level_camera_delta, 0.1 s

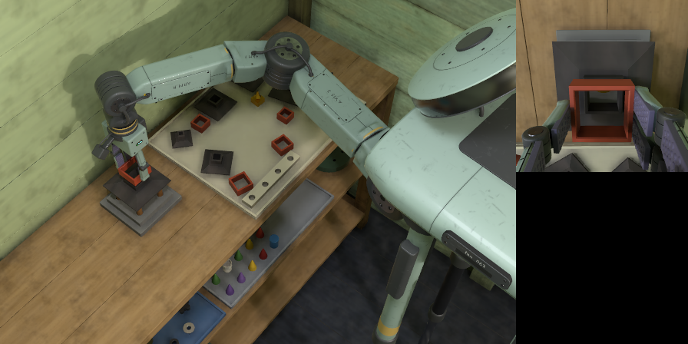R -289 1350 991, 1 100 0, -76 0 65, 51. Base. Camera 2247, -1 81 58, 100 1 0

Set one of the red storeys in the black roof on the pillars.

R497504500500500501491 B500500500
